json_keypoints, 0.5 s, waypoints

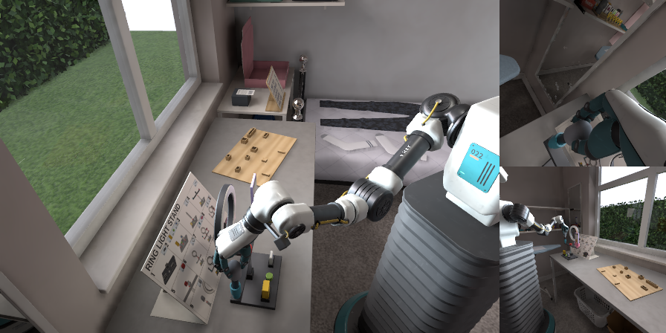R 704 -131 296, 5 0 -100, 99 -11 5, 24, tips 11 25 126, 27 62 128, 7 67 129, -10 40 63, -21 39 57. Base. Camera 836 323 1002, -30 -72 -63, -91 42 -4
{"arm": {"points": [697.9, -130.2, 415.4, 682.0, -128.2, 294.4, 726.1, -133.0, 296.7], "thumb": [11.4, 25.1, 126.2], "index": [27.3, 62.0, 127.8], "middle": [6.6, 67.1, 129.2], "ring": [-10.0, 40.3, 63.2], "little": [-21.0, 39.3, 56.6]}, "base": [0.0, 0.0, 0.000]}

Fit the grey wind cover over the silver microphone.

{"arm": {"points": [698.1, -130.5, 405.4, 689.5, -129.3, 284.8, 718.7, -132.5, 286.3], "thumb": [26.5, 84.4, 92.0], "index": [17.7, 30.2, 112.6], "middle": [4.0, 31.9, 109.1], "ring": [-9.9, 40.2, 58.2], "little": [-20.7, 39.6, 53.0]}, "base": [0.0, 0.1, 0.000]}
